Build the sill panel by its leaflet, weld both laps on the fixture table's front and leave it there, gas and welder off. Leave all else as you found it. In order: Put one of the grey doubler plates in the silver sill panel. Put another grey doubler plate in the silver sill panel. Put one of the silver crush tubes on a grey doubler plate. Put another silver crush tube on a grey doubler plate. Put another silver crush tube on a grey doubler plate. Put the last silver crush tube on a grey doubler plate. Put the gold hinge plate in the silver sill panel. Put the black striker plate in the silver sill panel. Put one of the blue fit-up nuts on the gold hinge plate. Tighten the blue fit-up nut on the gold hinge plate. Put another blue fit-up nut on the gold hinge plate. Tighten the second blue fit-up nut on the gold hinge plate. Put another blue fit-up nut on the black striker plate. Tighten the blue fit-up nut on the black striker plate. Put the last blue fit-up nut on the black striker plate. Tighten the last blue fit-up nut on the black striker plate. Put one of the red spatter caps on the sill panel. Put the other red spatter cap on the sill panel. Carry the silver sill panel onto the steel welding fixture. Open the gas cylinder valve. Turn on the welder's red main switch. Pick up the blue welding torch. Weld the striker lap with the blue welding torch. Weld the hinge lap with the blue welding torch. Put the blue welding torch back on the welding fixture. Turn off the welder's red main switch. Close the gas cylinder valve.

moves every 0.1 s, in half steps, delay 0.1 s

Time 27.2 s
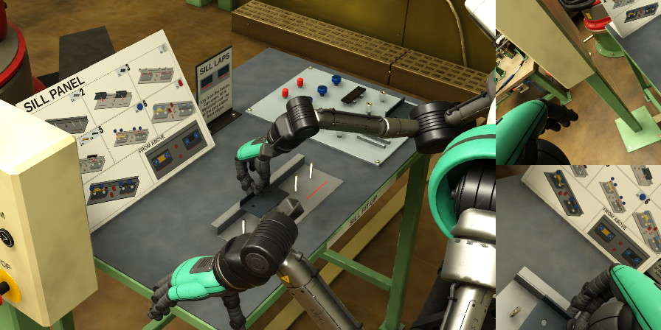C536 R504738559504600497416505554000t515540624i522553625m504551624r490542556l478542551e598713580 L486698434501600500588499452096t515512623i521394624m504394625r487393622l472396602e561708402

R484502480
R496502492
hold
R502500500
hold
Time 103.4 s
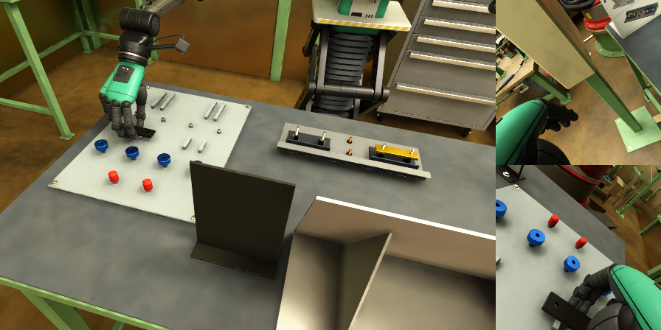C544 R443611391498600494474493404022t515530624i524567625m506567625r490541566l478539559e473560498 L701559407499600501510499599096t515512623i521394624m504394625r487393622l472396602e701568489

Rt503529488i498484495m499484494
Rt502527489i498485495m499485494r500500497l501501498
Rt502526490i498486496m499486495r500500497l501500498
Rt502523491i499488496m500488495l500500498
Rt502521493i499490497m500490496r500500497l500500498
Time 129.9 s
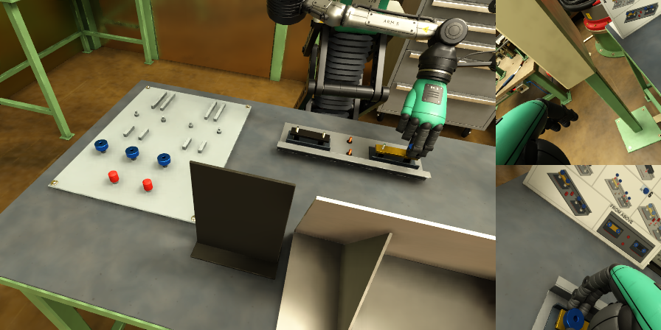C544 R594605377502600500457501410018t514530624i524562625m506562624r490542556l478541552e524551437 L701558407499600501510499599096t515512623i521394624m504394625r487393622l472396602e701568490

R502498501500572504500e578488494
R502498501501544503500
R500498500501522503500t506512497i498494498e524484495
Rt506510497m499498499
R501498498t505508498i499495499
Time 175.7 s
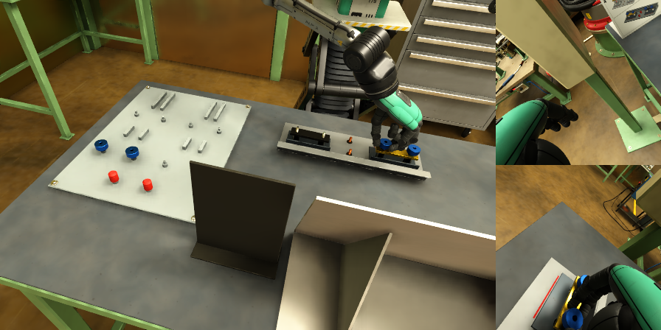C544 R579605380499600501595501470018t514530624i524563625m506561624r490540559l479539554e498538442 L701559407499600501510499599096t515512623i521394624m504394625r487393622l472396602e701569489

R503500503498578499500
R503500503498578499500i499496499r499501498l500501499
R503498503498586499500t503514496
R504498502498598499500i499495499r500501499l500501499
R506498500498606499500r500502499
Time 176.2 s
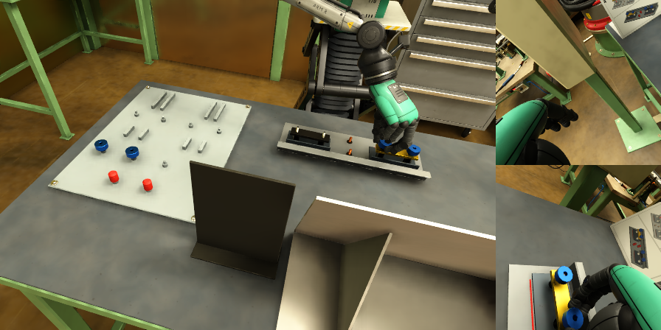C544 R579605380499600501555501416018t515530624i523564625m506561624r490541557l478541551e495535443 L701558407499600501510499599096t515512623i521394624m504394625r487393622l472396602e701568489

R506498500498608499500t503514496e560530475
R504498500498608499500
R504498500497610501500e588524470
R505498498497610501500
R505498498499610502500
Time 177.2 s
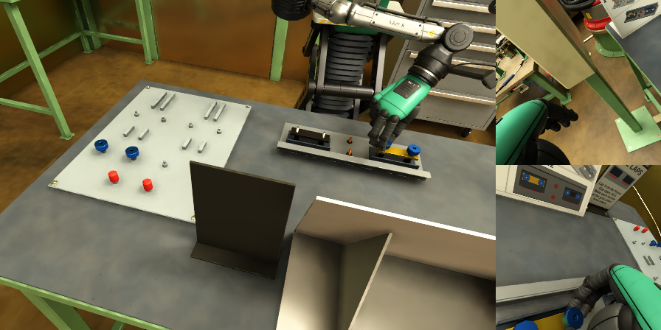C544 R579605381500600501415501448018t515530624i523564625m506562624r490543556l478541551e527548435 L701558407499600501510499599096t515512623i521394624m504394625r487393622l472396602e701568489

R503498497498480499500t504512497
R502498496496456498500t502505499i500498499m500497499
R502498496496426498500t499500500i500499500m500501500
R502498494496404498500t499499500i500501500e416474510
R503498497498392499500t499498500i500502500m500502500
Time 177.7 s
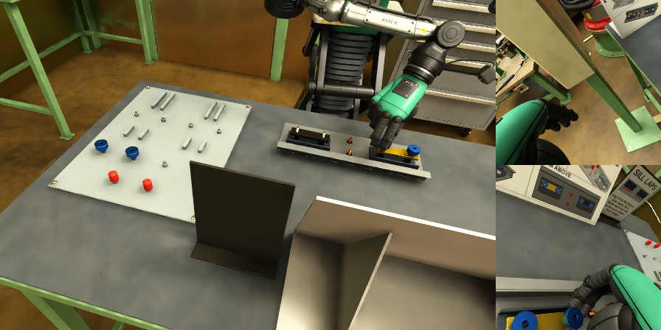C544 R579605381500600501430500428019t516529624i523565625m506562625r490543556l478541551e521547436 L701559407499600501510499599096t515512623i521394624m504394625r487393622l472396602e701568489

R501498498498390499500t499498500i500502500m500502500
R500500500501390498500t499497500i500503500m500502500e415470527
R500498500501392498500i500501500m500502500
R499498502499394497500
R499500502499396497500i500501500m500502500r500499502l500499501e459464515
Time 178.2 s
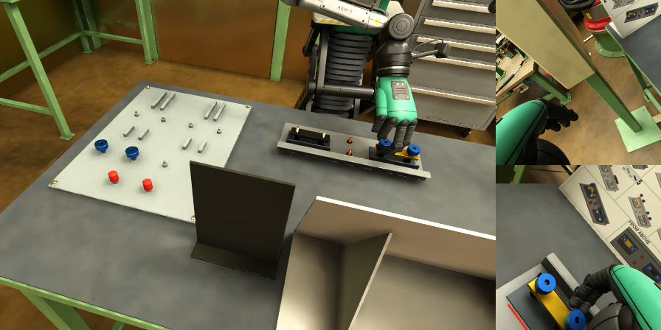C544 R580605380499600501516501401026t515525624i523568625m506566625r490543556l478541551e501539441 L701559407499600501510499599096t515512623i521394624m504394625r487393622l472396602e701568489

R498498499499406497500m500502500r500498506l500498505
R499496497499416497500t501500500r500499504l500499504e493466497
R499498497501424498500l500500504
R499498497501424498500r500498504l501499504
R500498500501424498500l501499504
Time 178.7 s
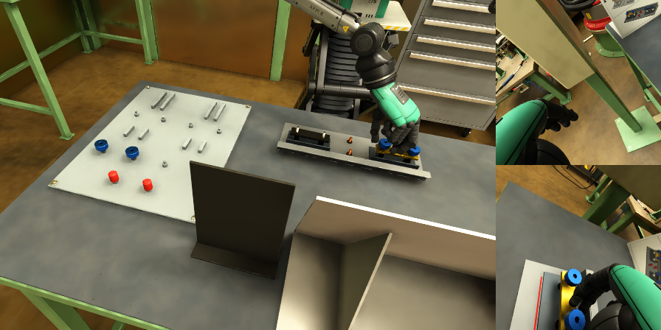C544 R579605381499600500581501442028t515525624i523568625m506568625r490541560l478540555e496532442 L701559407499600501510499599096t515512623i521394624m504394625r487393622l472396602e701569489

R500500500501418498500
R500500500501408498500r500500502
R502500501501396498500t500504500i500497500m500497500r500501502
R502500501500392500500t500505500i500496500m500496500
R502498501500398500500t500505500i500496500m500496500
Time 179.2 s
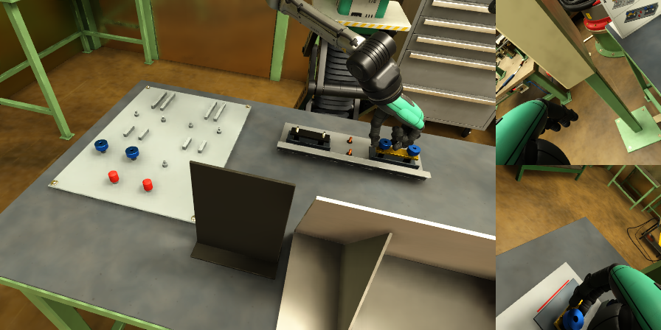C544 R579605380500600500599500513027t515526624i523568625m506568625r490540565l479539559e507540438 L701558407499600501510499599096t515512623i521394624m504394625r487393622l472396602e701569489

R502498501500420500500t500501500i500501500m500501500
R502498501500452500500t500505498i500500499m500500499r500500499
R502498501499496502500t499511497i500497499m500497499r500500497l500500498
R500498500499538502500t500516495i500494498m500494498l501500497e446498510
R500500500499576502500i500496499m500496499r500500497
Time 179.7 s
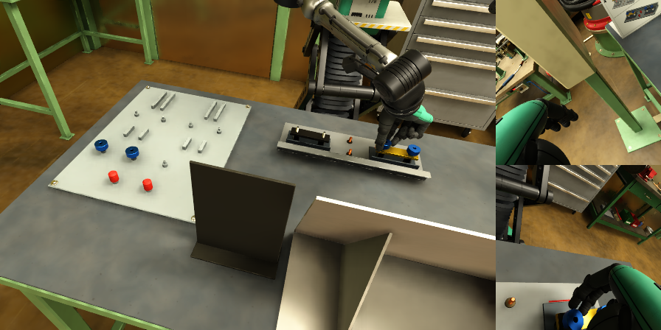C544 R580605380501600501578499562022t517528624i523564624m506564624r490540565l479539559e525541433 L701559407499600501510499599096t515512623i521394624m504394625r487393622l472396602e701568489

R500498500499600502500i499496499m500496499r500500497l501501497
R502498501499608502500t501510497i499498500m500497499r500500497e393488538
R502498501498606499500t501510498i499497500r500500497l500500498
R502498501498594499500t501512497r500500497l500500498
R502498501499584497500t502514497i499496499m500496499l500500498
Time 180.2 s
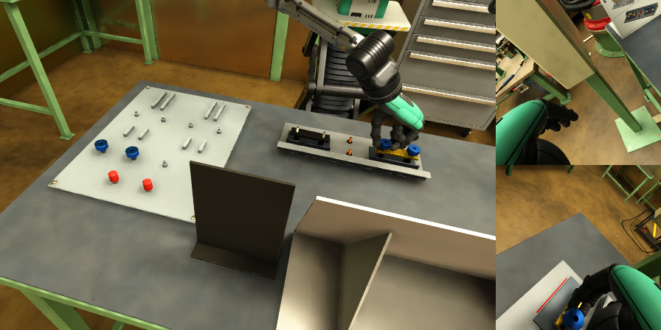C544 R579605380499600500599501488019t515529624i523563625m506563624r490540560l479540554e501539440 L701558407499600501510499599096t515512623i521394624m504394625r487393622l472396602e701569489

R502498501500578500500r500501498l500501498
R502498501500576500500t503514496
R503500499500576500500r499501499l500501499
R503500499500582500500t504513496m499495498r499501499l500501499
R503498499499592502500
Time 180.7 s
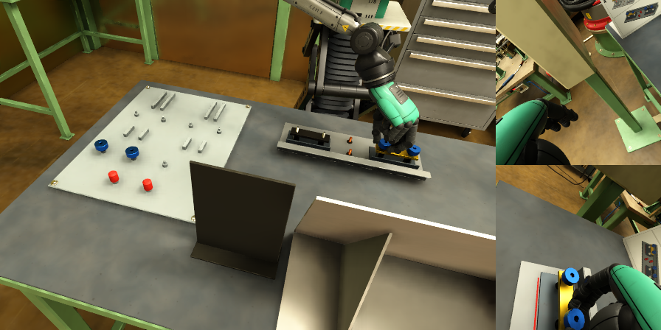C544 R579605381500600500569500428018t515530624i523563625m506563625r490541557l479541552e495533443 L701559407499600501510499599096t515512623i521394624m504394625r487393622l472396602e701569489

R501498498499602502500
R502498496499608502500i500495499r500502499
R501498498499610502500
R501498498499610502500e586526471
R501498498500610504500t503514496i499494498m500493498
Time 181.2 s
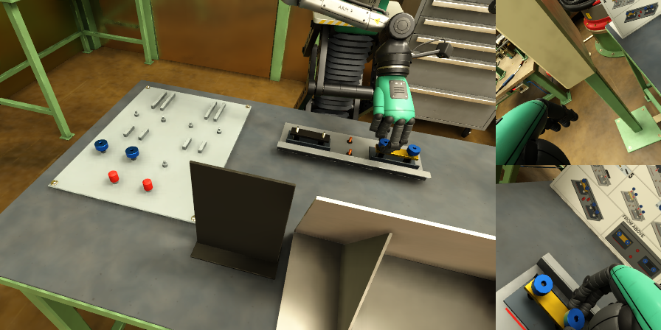C544 R579605381501600501491501400018t516530624i524563625m505563624r490543556l478542551e504541440 L701558407499600501510499599096t515512623i521394624m504394625r487393622l472396602e701569489

R501498498500610504500
R501498498501600503500e595524485
R500498500501576503500
R500498500501548503500
R500498500501524503500
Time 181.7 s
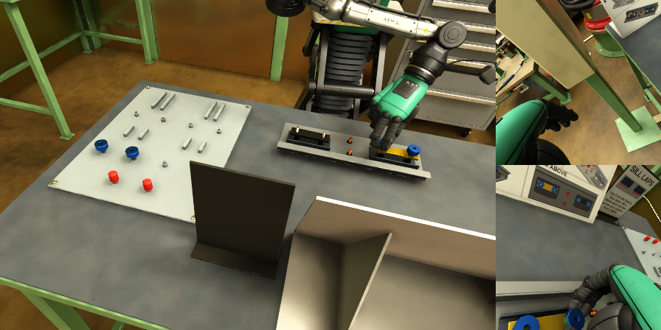C544 R580605380501600500419501441017t516530624i524562625m505563625r490543556l478542551e525546435 L701559407499600501510499599096t515512623i521394624m504394625r487393622l472396602e701568489

hold
hold
R500498500502480501500t503511498i499496499m500494498
R500498500502456501500t501504499i500498499m500498499
R500498500500426500500t500499500i500501500m500501500e434480503
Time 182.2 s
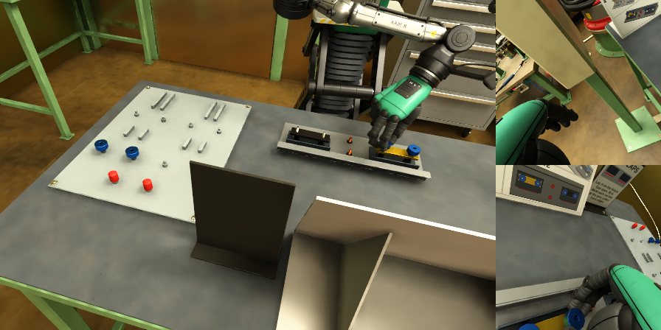C544 R580605380500600500416500446017t516531624i524563625m505564625r490543556l478542551e527547435 L701559407499600501510499599096t515512623i521394624m504394625r487393622l472396602e701568490

R499500497499404502500t499499500
R498500499499394502500t499498500i500502500m500502500
R497500501500392500500t499498500i500502500m500502500e409472525
R497500501502392501500t499498499i500503500m500503500
R496498500500392500500t499498500r500499502l500499501e428468527
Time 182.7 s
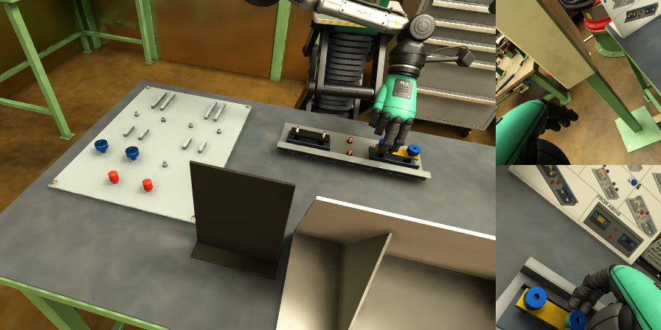C544 R580605380500600500479500402023t517528625i524565625m505566625r490543556l478542551e508541438 L701559407499600501510499599096t515512623i521394624m504394625r487393622l472396602e701569489

R496500500500392500500t499498500i500502500r500497503l500499503
R496500498501396498500m501501500r500498506l500499503e459464515
R499500497501406498500i500501501r500499505l501499505e481460503
R497498497501418498500i500501501r500499504
R497498497500424500500r500499503l500500503
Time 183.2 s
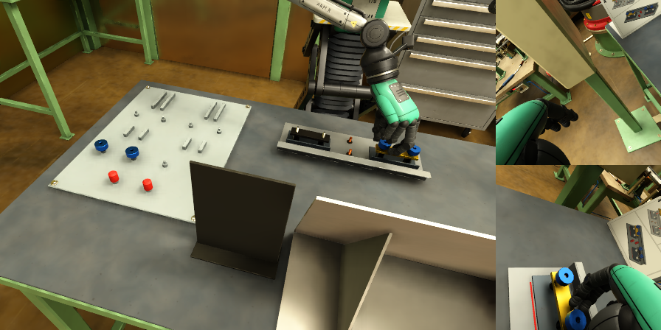C544 R580605381499600500563501423028t516525624i524568625m506569625r490540562l478540555e496533442 L701559407499600501510499599096t515512623i521394624m504394625r487393622l472396602e701569489

R497498497500424500500r500500502l500500502
R501498498501422498500r500500502l500500502e520544498
R501500498501418498500e535562495
R498502499501408498500r500500501
R500502500500398500500t499504500i500495500m500496500l501499501
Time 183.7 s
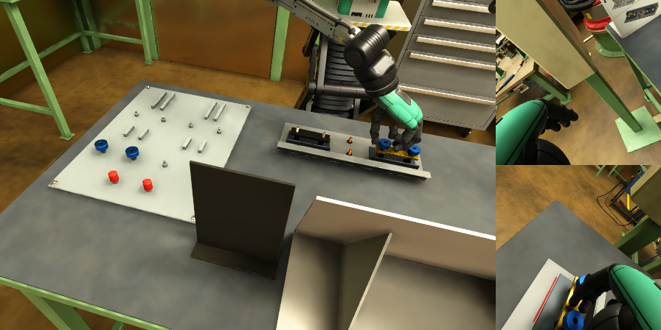C544 R580605380499600500598501479029t516525624i524569626m506569625r490540565l478540559e499538441 L701558407499600501510499599096t515512623i521394624m504394625r487393622l472396602e701568489

R501498498500392500500t499505500i500494500m500495500
R502498501500398500500m500495500
R502498501500420500500t500502499i500498499m500500499
R501498503500452500500t501508498i499497499m500499499r500501498l500501498
R500498500501498503500t501513496i499495498m500497498r500500497l500500497e508492497
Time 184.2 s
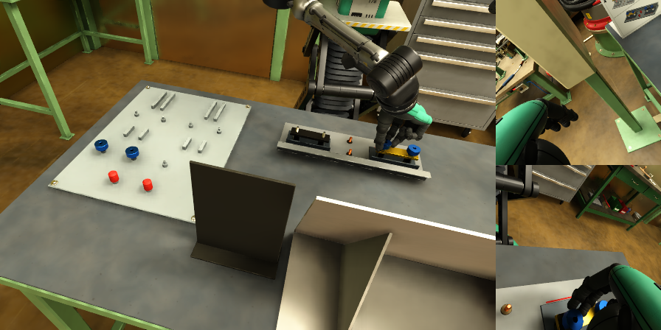C544 R580605380501600500582499558021t516527625i524563626m506564625r490540566l479539560e522542434 L701559407499600501510499599096t515512623i521394624m504394625r487393622l472396602e701569489

R500498500500540504500t500515496i499495498m500496498r500500497l501500497e451498508
R500500500498576504500t500515496i499494498m500496499r500500497l501500497
R500498500497598501500r500500497
R500498500498608499500t502514496r500500497l500500498e393490538
R500498500501604498500m500496499r500500497l500500498
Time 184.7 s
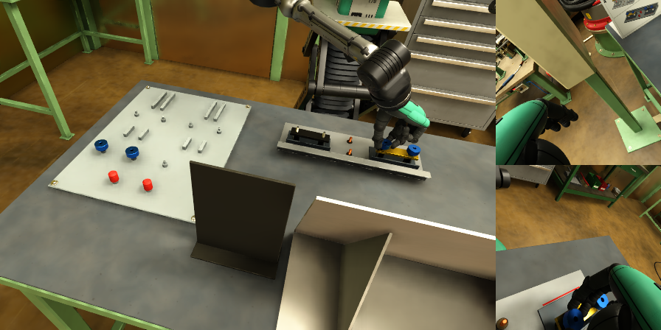C544 R579605380499600500597501524018t515529624i523562625m506563624r490540561l479539555e510542438 L701558407499600501510499599096t515512623i521394624m504394625r487393622l472396602e701568489

R501498498501594498500l500500498
R503498499501584498500
R502498501500580500500r500501498l500501498
R502500501500580500500e484488506
R502500501500580500500
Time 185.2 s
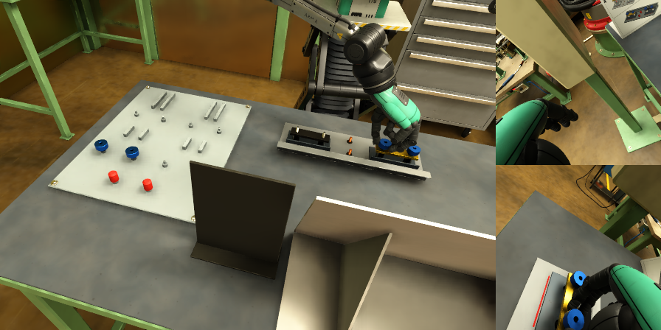C544 R579605381500600500585500448018t515529624i523562625m506563624r490540558l479540553e495536443 L701559407499600501510499599096t515512623i521394624m504394625r487393622l472396602e701569489

R500500500500588500500t504513496m499495498r499501499l500501499
R501500498499600502500
R501498498499608502500
R501498498499612502500r500502499l500501500e563530474
R501498498499612502500
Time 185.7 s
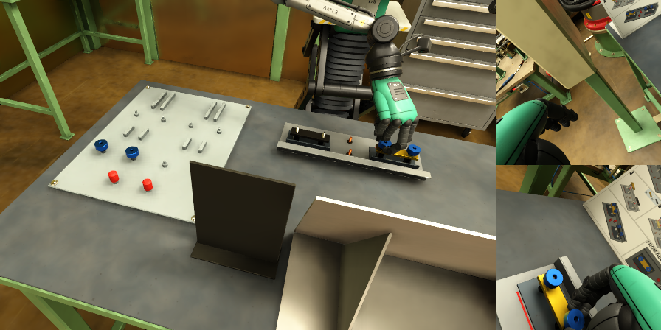C544 R579605381501600500523500403018t515530624i523562625m506563624r490541556l478541551e498541443 L701558407499600501510499599096t515512623i521394624m504394625r487393622l472396602e701569489

R501498498501610503500
R500498500501610503500e597526475
R502498501501610503500
R502498501501594503500
R502498501503570503500
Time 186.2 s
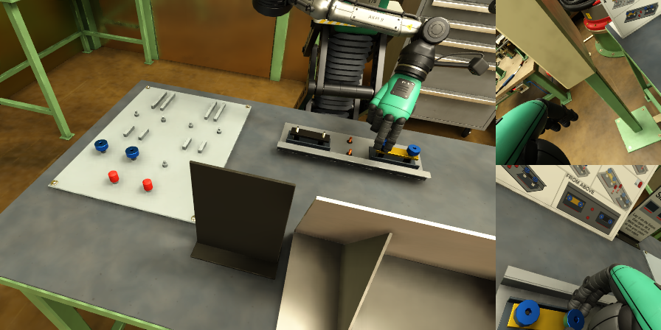C544 R580605380501600499435500424018t516530624i523562625m505563624r490543556l478542551e519548437 L701558407499600501510499599096t515512623i521394624m504394625r487393622l472396602e701568489

R501498503503540503500
hold
R499498502502504501500
hold
hold
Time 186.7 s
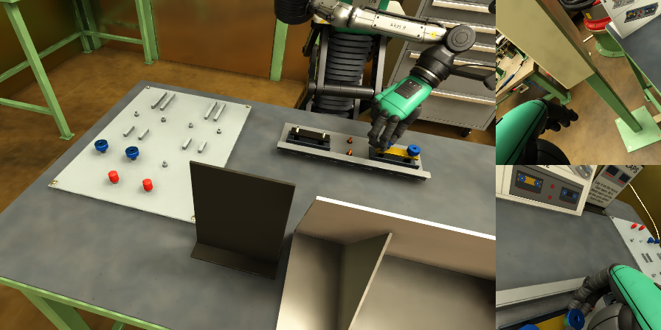C544 R580605380500600500414500449018t516530624i523562625m505564624r490543556l478542551e528550436 L701559407499600501510499599096t515512623i521394624m504394625r487393622l472396602e701568489

hold
Rt501511497m500494497
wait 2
R501498503500480500500t501508499i500496499m500496499e479490498
R501498503500456500500t500502500i500499500m500499500
R500498500500426500500t500499500i500501500m500501500
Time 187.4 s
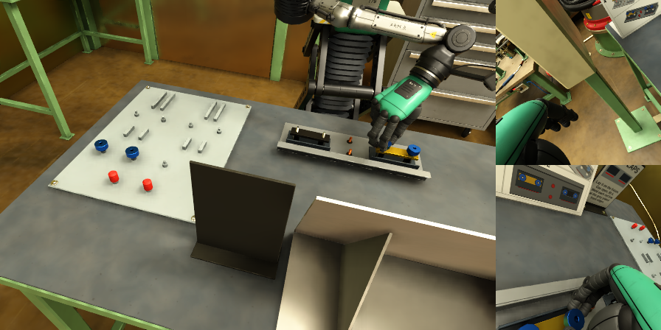C544 R580605380500600500416500446018t516530624i523562625m505564624r490543556l478542551e527549436 L701559407499600501510499599096t515512623i521394624m504394625r487393622l472396602e701569489

R498500499500406500500t499498500m500501500e413478511
R497500501500394500500t499498500i500502500m500502500
R497500501501392498500t499498500i500502500m500502500
R497500501501390498500m500502500e414470529
R497500501501392498500i500503500r500499502l500499501
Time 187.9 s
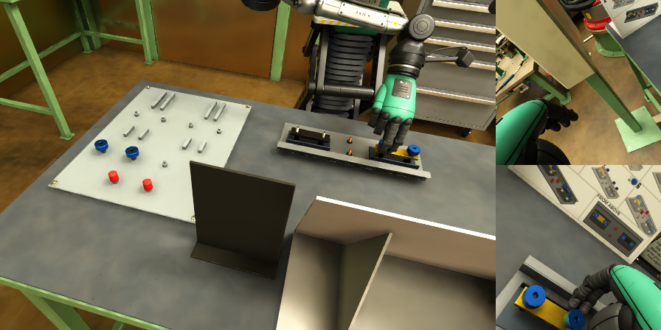C544 R580605380499600500479500402023t516527624i524565625m505566625r490543556l478542551e507544439 L701559407499600501510499599096t515512623i521394624m504394625r487393622l472396602e701569489

R500498500499394497500t499499500m501501500r500498506l501498505
R499502502501396498500t499499500m501501500l500499503e460466514
R498500499501404498500i500501500r500499503l501498503e478456502
R497498497501416498500t500499500i500501500m500501501r500500502l501498503
R498496495499422497500t500499500r500500502
